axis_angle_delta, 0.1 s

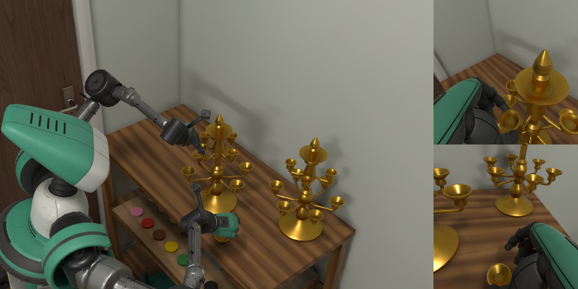R 540 -100 78, 16 48 -86, 96 -28 2, 38, tips 15 10 124, 15 83 125, 6 43 74, -10 40 66, -22 39 60. L 534 71 279, 51 -5 -86, -15 -99 -3, 19, tips 14 -24 124, 15 -70 125, 7 -45 64, -10 -43 57, -22 -41 51. Base. Camera -43 -1169 1336, 36 71 -61, 90 -43 4

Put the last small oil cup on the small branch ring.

right position: 0.0 0.0 0.0; gripper: 3.9; thumb: 0.0 0.0 0.0; index: 0.0 0.0 0.0; middle: 0.0 0.0 -0.1; ring: 0.0 0.0 -0.1; little: 0.0 0.0 0.0
left position: 0.7 -0.6 -0.4; rotation: -0.88 0.44 -0.16 0.5; gripper: 0.4; thumb: 0.2 -0.8 -0.1; index: 0.1 0.7 -0.1; middle: 0.0 0.0 0.0; ring: 0.0 0.0 0.1; little: 0.0 0.0 0.0
base: 0.0 0.0 0.0
